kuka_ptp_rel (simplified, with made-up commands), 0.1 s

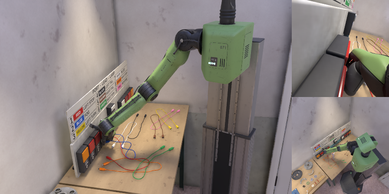R joints 7 35 49 -84 155, 271 -594 47, 11 -34 -93, -95 -32 1, 0, tips 13 38 106, 18 59 111, 7 45 63, -10 43 56. Torso joints 919. Base. Camera 1180 396 877, -74 -55 -39, -58 81 -4

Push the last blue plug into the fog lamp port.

PTP_REL {A1 -0.87, A2 0.13, A3 1.72, A4 -0.86, A5 0.77}
